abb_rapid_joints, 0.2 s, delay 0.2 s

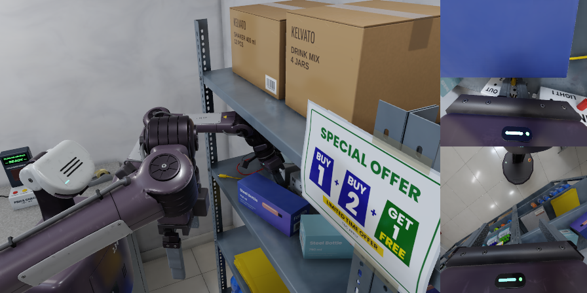R joints 170 21 -141 83 63 115 -81, 362 -101 1575, 0 0 -100, 0 100 0, 110. L joints -17 118 17 87 -60 28 134, 548 484 1295, 43 -12 -90, -36 89 -29, 12. Torso joints 899. Base. Camera 505 -536 2012, -14 87 -48, 99 13 -6
T_ROB_R: MoveAbsJ [170.1,20.5,-140.5,83.1,62.6,115.2,-81.1], vmax, fine, tool0;
T_ROB_R: g_MoveTo 110.0;
T_ROB_L: MoveAbsJ [-16.8,117.9,17.1,86.7,-60.3,28.3,134.3], vmax, fine, tool0;
T_ROB_L: g_MoveTo 11.5;
Set_torso [899.4];
Set_base [0.0,0.0,0.0];

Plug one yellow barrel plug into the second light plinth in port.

T_ROB_L: MoveAbsJ [-17.5,118.5,17.9,86.6,-61.5,27.4,139.1], vmax, fine, tool0;
T_ROB_L: g_MoveTo 0.5;
Set_base [0.1,-0.1,0.0];
